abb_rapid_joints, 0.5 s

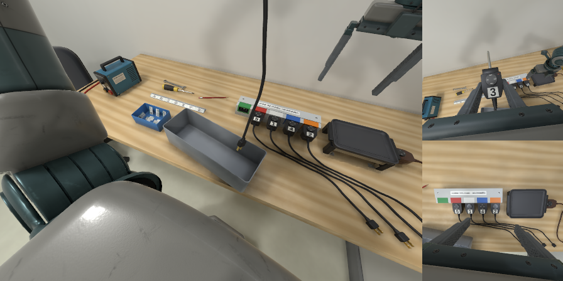R joints 117 20 -99 77 -66 96 -123, 653 -92 1133, 0 0 -100, 0 -100 0, 128. L joints 156 36 -95 86 -69 104 -126, 515 234 1493, 61 3 -79, 5 -100 0, 54. Torso joints 645. Camera 118 41 1361, 50 32 -80, 54 -84 0
T_ROB_R: MoveAbsJ [117.0,19.8,-98.8,77.2,-65.5,96.3,-123.3], vmax, fine, tool0;
T_ROB_R: g_MoveTo 128.0;
T_ROB_L: MoveAbsJ [155.8,35.5,-95.4,85.8,-69.2,103.8,-126.1], vmax, fine, tool0;
T_ROB_L: g_MoveTo 54.4;
Set_torso [644.9];

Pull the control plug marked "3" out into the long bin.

T_ROB_L: MoveAbsJ [155.2,42.8,-95.5,88.5,-71.5,104.8,-130.6], vmax, fine, tool0;
T_ROB_L: g_MoveTo 44.5;
